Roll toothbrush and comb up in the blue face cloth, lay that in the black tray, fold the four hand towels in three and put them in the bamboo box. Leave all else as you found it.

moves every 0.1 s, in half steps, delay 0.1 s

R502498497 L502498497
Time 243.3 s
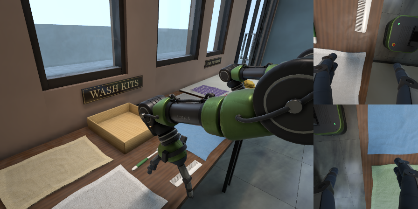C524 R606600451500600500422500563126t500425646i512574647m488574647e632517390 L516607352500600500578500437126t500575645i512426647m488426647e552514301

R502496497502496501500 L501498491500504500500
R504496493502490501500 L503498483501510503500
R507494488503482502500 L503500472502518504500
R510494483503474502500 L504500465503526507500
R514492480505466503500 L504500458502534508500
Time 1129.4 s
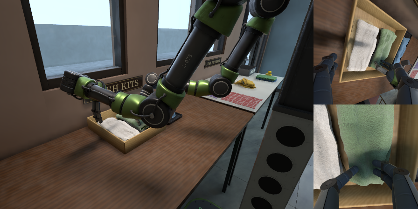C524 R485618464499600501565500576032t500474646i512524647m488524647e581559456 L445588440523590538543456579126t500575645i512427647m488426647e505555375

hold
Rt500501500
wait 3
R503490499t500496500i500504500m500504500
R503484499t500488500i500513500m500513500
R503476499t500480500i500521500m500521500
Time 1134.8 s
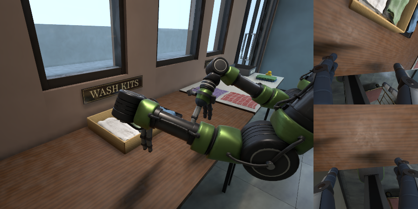C524 R551588414498600501565500576126t500425645i512574647m488574647e643559408 L504588392523590538543456579126t500575645i512427647m488426647e565555328

hold
hold
hold
hold
hold
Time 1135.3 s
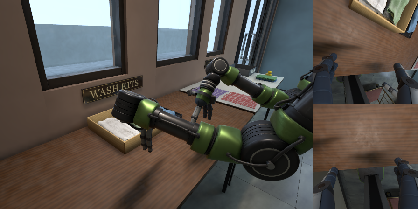C524 R551588414499600501565500576126t500425645i512574647m488574647e643559408 L504588392523590538543456579126t500575645i512427647m488426647e565555328

hold
hold
hold
hold
hold
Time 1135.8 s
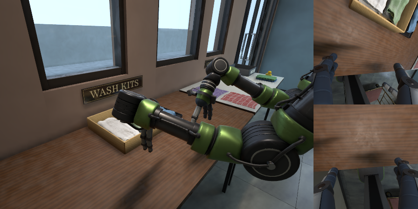C524 R551588414499600501565500576126t500425645i512574647m488574647e643559408 L504588392523590538543456579126t500575645i512427647m488426647e565555328

hold
hold
hold
hold
hold
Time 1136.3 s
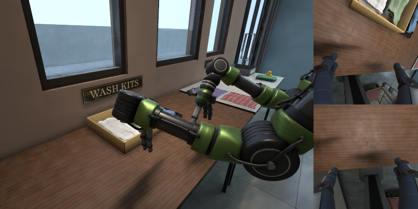C524 R551588414499600501565500576126t500425645i512574647m488574647e643559408 L504588392523590538543456579126t500575645i512427647m488426647e565555328

done
